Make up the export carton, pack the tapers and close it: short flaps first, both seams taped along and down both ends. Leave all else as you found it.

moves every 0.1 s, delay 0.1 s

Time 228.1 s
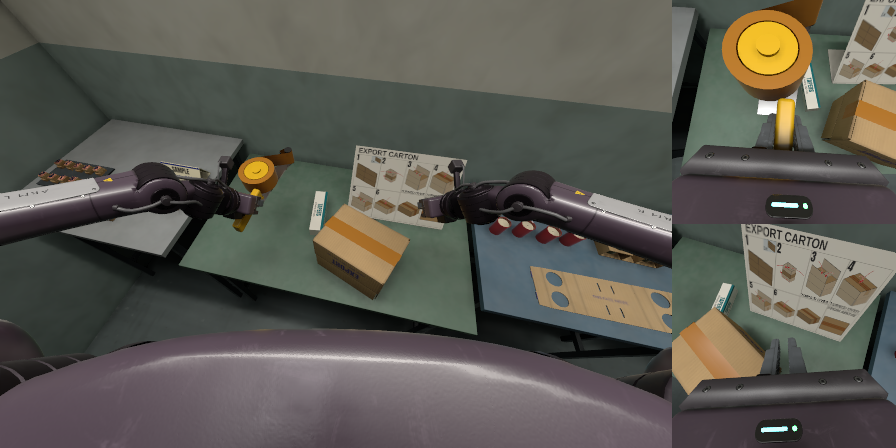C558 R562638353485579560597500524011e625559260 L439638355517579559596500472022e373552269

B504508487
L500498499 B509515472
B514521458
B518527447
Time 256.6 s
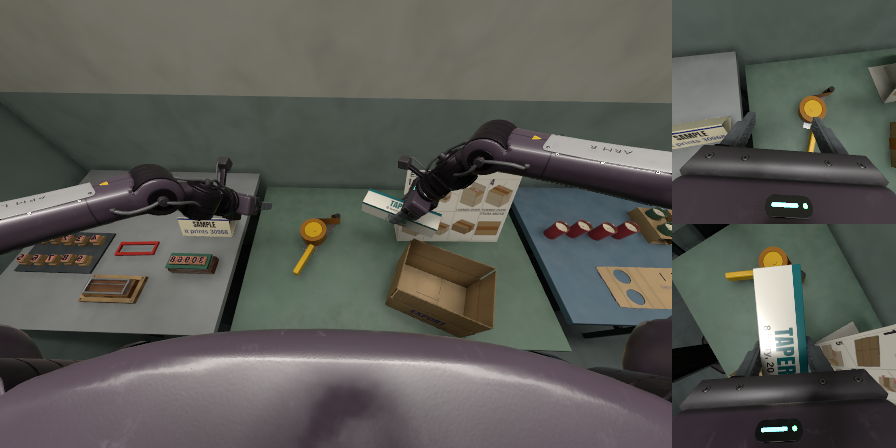C559 R541638344466593516544500590055e613548282 L439638354517579559596500473081e372556266

L501499498 B488481465
B483473450
B480468441
B478467439
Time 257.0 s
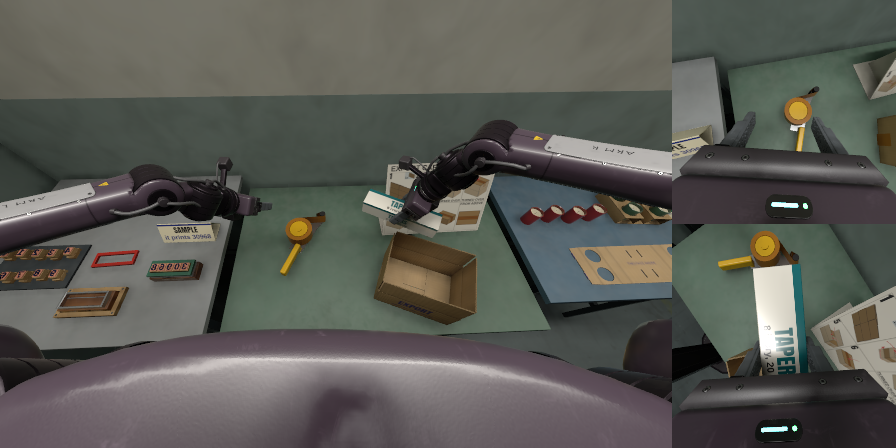C559 R542638344467593516544500590055e617548280 L440638353517579559596499473081e375556265

R500498498 B480470444
B485476455
B490485470
hold
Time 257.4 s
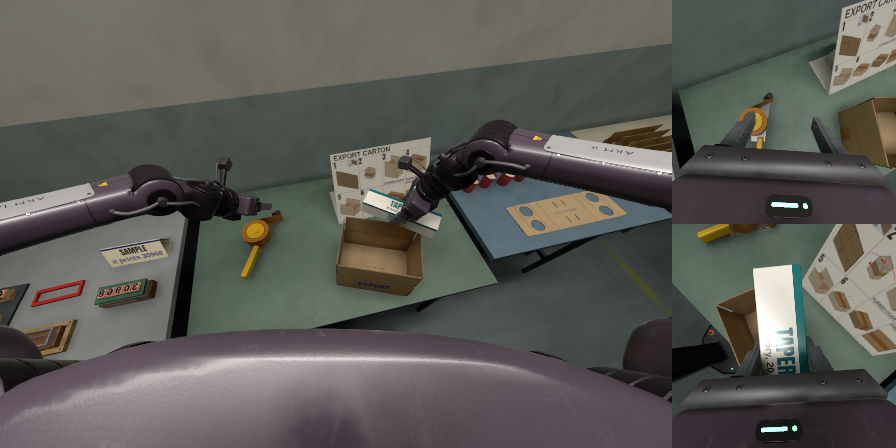C558 R540638345466592517544500590055e610548282 L438637354516579559596501473081e369556267

hold
hold
hold
hold
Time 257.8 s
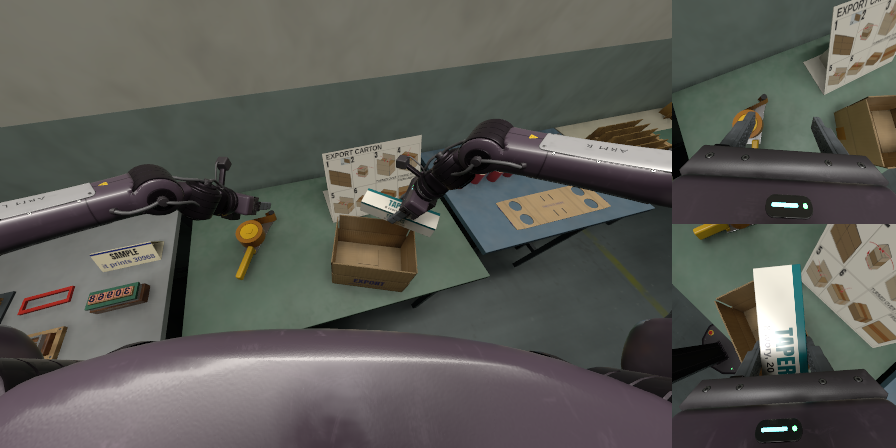C559 R540638345467593516544500590055e614548282 L438638355517579559596500473081e373556266

hold
hold
hold
hold
